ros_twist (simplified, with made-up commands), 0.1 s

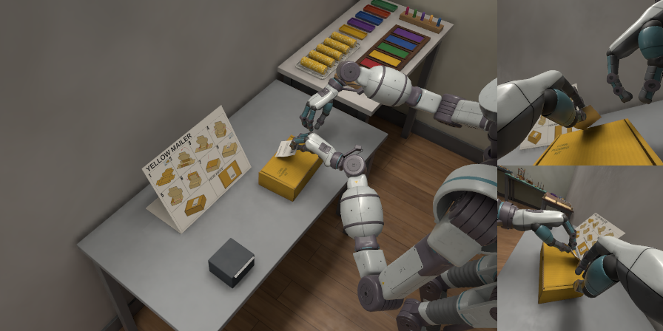R 747 -130 162, -3 29 -96, 42 87 25, 13, tips 21 41 153, 30 75 154, 6 75 154. L 736 -2 158, 78 -4 -62, -61 -24 -76, 0, tips 22 -50 153, 30 -68 154, 6 -65 154. Base. Camera 62 1144 1528, 41 -52 -75, -78 -62 0

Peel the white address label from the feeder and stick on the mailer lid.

right_twist: {linear: {x: 0.000, y: 0.000, z: 0.000}, angular: {x: 0.00, y: 0.00, z: 0.00}}
right_gripper: {position: 0.013}
right_thumb: {thumb_x: 0.000, thumb_y: 0.000, thumb_z: 0.000}
right_index: {index_x: 0.000, index_y: 0.000, index_z: 0.000}
right_middle: {middle_x: 0.000, middle_y: 0.000, middle_z: 0.000}
left_twist: {linear: {x: -0.036, y: -0.005, z: -0.072}, angular: {x: 0.03, y: -0.05, z: 0.02}}
left_gripper: {position: 0.000}
left_thumb: {thumb_x: 0.000, thumb_y: 0.000, thumb_z: 0.000}
left_index: {index_x: 0.000, index_y: 0.000, index_z: 0.000}
left_middle: {middle_x: 0.000, middle_y: 0.000, middle_z: 0.000}
cmd_vel: {linear: {x: 0.000, y: 0.000}, angular: {z: 0.00}}
